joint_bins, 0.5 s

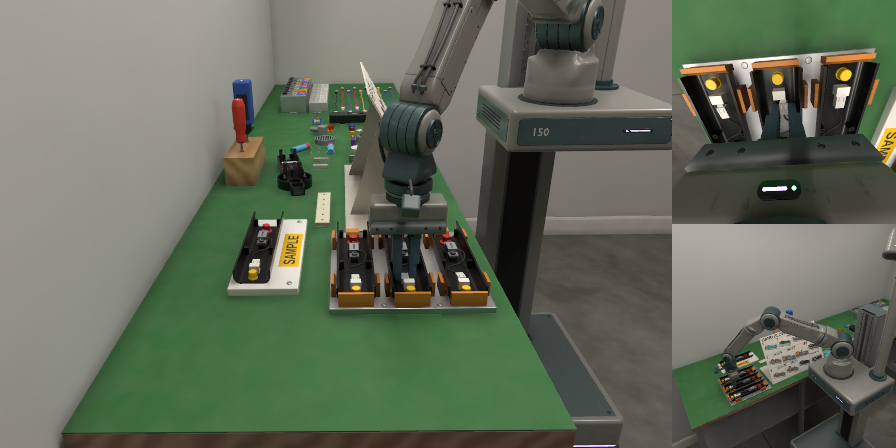R joints 39 63 0 77 -1 40 -39, 534 -383 33, 0 0 -100, 1 -100 0, 11. Torso joints 611. Base. Camera 1287 -482 446, -91 -1 -40, 0 100 -1

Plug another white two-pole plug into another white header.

127 125 127 133 129 126 131 0 128 128 128 128
